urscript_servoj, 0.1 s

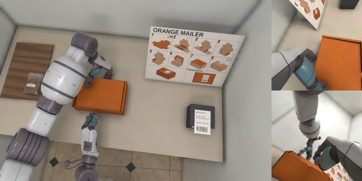R joints 30 14 -43 121 -59 -55 60, 671 21 1006, 86 -4 -51, 51 -2 86, 0, tips 21 55 150, 31 66 154, 6 61 153. L joints 89 2 -39 37 46 -99 -24, 869 56 948, -48 32 -82, -52 65 56, 101, tips 30 2 152, 30 -119 155, 6 -119 154. Torso joints 497. Base. Camera 533 -183 1895, 31 4 -95, 12 -99 0
servoj([0.5298, 0.2383, -0.7546, 2.1121, -1.0329, -0.9588, 1.0552]) # right
rq_move(255) # right
set_thumb([0.021, 0.055, 0.150]) # right
set_index([0.031, 0.066, 0.154]) # right
set_middle([0.006, 0.061, 0.153]) # right
servoj([1.5620, 0.0374, -0.6732, 0.6382, 0.7959, -1.7301, -0.4156]) # left
rq_move(39) # left
set_thumb([0.030, 0.002, 0.152]) # left
set_index([0.030, -0.119, 0.155]) # left
set_middle([0.006, -0.119, 0.154]) # left
set_torso([0.497])
set_base([0.000, 0.000, 0.0000])

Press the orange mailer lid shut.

servoj([0.5303, 0.2373, -0.7551, 2.1112, -1.0331, -0.9590, 1.0545]) # right
rq_move(254) # right
set_thumb([0.020, 0.049, 0.151]) # right
set_index([0.031, 0.069, 0.155]) # right
set_middle([0.005, 0.063, 0.154]) # right
servoj([1.5550, 0.0419, -0.6702, 0.6495, 0.7963, -1.7230, -0.4133]) # left
rq_move(31) # left
set_thumb([0.021, 0.006, 0.153]) # left
set_base([0.000, 0.000, 0.0002])
